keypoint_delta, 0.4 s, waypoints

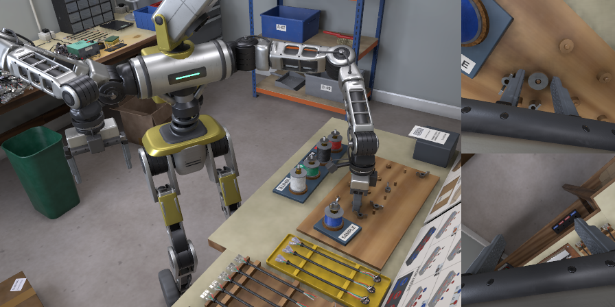R -347 577 805, 0 100 0, 92 0 40, 110. L 317 841 937, 0 100 0, 29 0 96, 42. Base. Camera 868, -4 56 83, 100 7 0

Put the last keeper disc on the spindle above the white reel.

L500498500488500460512500540 B500500500
